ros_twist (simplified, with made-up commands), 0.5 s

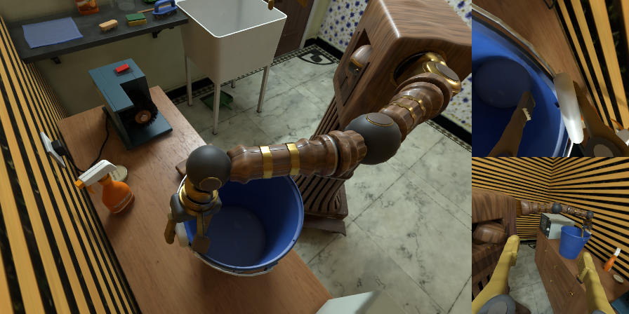R 408 -87 419, -33 94 -7, 94 32 -8, 100. L 568 641 228, 20 21 -96, 82 50 28, 58. Camera 482 793 745, 1 -58 -82, -99 -14 8

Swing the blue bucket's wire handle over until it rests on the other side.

right_twist: {linear: {x: 0.000, y: 0.000, z: 0.000}, angular: {x: 0.00, y: 0.00, z: 0.00}}
right_gripper: {position: 0.100}
left_twist: {linear: {x: 0.001, y: 0.001, z: -0.047}, angular: {x: -0.01, y: 0.01, z: 0.00}}
left_gripper: {position: 0.080}
